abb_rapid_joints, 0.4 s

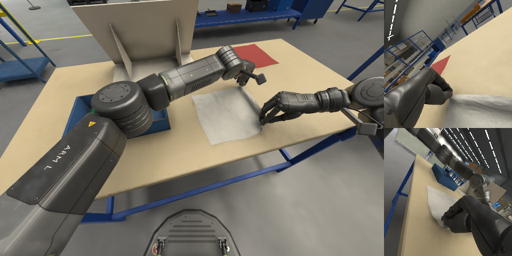R joints 49 63 -19 104 120 -73 -53, 485 -251 28, 9 40 -91, 20 89 41, 0, tips 14 47 123, 24 49 125, 4 50 127, -13 48 123, -27 49 109. L joints 104 -10 -86 48 64 -38 26, 694 -228 26, 25 -23 -94, -69 64 -34, 0, tips 14 -45 124, 17 -53 126, 3 -44 123, -12 -47 121, -27 -49 110. Torso joints 118. Base. Head 0 39. Camera 214 -3 373, 57 0 -82, 0 -100 0
T_ROB_R: MoveAbsJ [49.2,63.1,-18.5,103.9,119.6,-72.9,-52.6], vmax, fine, tool0;
T_ROB_R: g_MoveTo 0.0;
T_ROB_R: Set_thumb [14.5,46.6,122.8];
T_ROB_R: Set_index [23.5,48.9,125.3];
T_ROB_R: Set_middle [4.5,49.8,127.0];
T_ROB_R: Set_ring [-13.1,48.2,122.8];
T_ROB_R: Set_little [-27.2,48.8,109.3];
T_ROB_L: MoveAbsJ [103.6,-10.4,-85.8,48.1,63.9,-38.0,25.6], vmax, fine, tool0;
T_ROB_L: g_MoveTo 0.0;
T_ROB_L: Set_thumb [13.6,-45.0,123.6];
T_ROB_L: Set_index [17.5,-52.7,126.1];
T_ROB_L: Set_middle [3.2,-44.0,123.1];
T_ROB_L: Set_ring [-12.3,-46.7,121.2];
T_ROB_L: Set_little [-27.2,-48.6,109.5];
Set_torso [118.0];
Set_base [0.0,0.0,0.0];
Set_head [0.0,39.0];

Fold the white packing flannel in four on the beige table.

T_ROB_R: MoveAbsJ [49.2,63.2,-18.5,103.8,119.6,-73.0,-52.7], vmax, fine, tool0;
T_ROB_R: g_MoveTo 0.4;
T_ROB_R: Set_thumb [17.5,66.6,112.8];
T_ROB_R: Set_index [19.5,34.9,118.3];
T_ROB_R: Set_middle [4.5,40.8,121.0];
T_ROB_R: Set_ring [-13.1,48.4,121.8];
T_ROB_R: Set_little [-28.2,50.8,109.3];
T_ROB_L: MoveAbsJ [103.5,-10.8,-85.9,47.6,63.6,-37.8,25.7], vmax, fine, tool0;
T_ROB_L: Set_thumb [17.7,-68.0,112.6];
T_ROB_L: Set_index [19.5,-35.7,119.1];
T_ROB_L: Set_middle [4.2,-43.0,122.1];
T_ROB_L: Set_ring [-12.3,-48.7,122.2];
T_ROB_L: Set_little [-28.2,-50.5,109.5];
Set_base [0.0,-0.1,0.0];
